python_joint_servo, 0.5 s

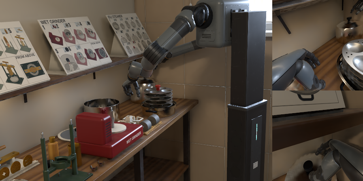R joints 48 31 -56 52 49 -22 71, 785 -163 1026, 22 60 -77, 93 -37 -2, 34, tips 17 12 124, 27 81 125, 6 44 75, -13 40 67. L joints 3 60 -41 108 25 -33 63, 505 245 961, -1 -33 -94, -100 -5 3, 46, tips 17 -15 124, 26 -77 124, 6 -78 125, -13 -40 66. Torso joints 879. Base. Camera -1095 1672 1473, 72 -65 -22, -68 -74 -4
right.servo_j([0.846, 0.537, -0.975, 0.901, 0.849, -0.380, 1.241])
right.gripper.move(0.034)
right.move_thumb(0.017, 0.012, 0.124)
right.move_index(0.027, 0.081, 0.125)
right.move_middle(0.006, 0.044, 0.075)
right.move_ring(-0.013, 0.040, 0.067)
left.servo_j([0.050, 1.041, -0.724, 1.883, 0.443, -0.573, 1.096])
left.gripper.move(0.046)
left.move_thumb(0.017, -0.015, 0.124)
left.move_index(0.026, -0.077, 0.124)
left.move_middle(0.006, -0.078, 0.125)
left.move_ring(-0.013, -0.040, 0.066)
torso.move(0.879)
base.move(0.000, 0.000, 0.000)

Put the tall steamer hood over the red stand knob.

right.servo_j([0.911, 0.403, -1.022, 0.678, 0.963, -0.303, 1.132])
right.gripper.move(0.035)
right.move_thumb(0.017, 0.011, 0.124)
right.move_middle(0.006, 0.044, 0.076)
left.servo_j([0.052, 1.040, -0.725, 1.882, 0.444, -0.574, 1.094])
left.move_index(0.026, -0.078, 0.124)
